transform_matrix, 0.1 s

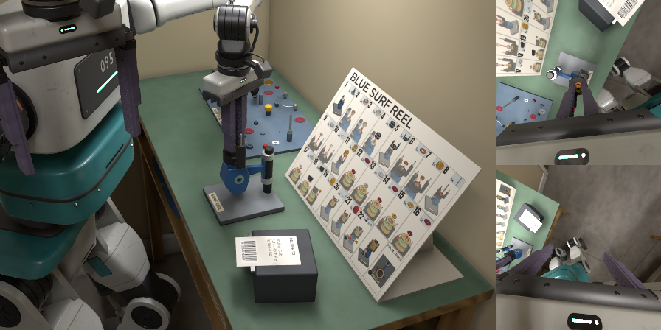R 243 -279 405, 0 0 -100, -63 -78 0, 128. L 338 143 160, 0 0 -100, -49 -87 0, 17. Base. Camera 553 -786 757, -16 81 -56, 98 20 1
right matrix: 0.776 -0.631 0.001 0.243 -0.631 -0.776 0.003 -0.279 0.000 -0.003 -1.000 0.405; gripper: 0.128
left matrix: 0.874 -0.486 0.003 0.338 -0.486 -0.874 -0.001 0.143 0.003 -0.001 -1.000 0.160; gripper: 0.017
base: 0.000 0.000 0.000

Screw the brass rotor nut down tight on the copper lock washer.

right matrix: 0.776 -0.631 0.001 0.243 -0.631 -0.776 0.002 -0.278 0.000 -0.003 -1.000 0.405
left matrix: 0.875 -0.485 0.004 0.337 -0.485 -0.875 -0.001 0.145 0.004 -0.001 -1.000 0.157; gripper: 0.000
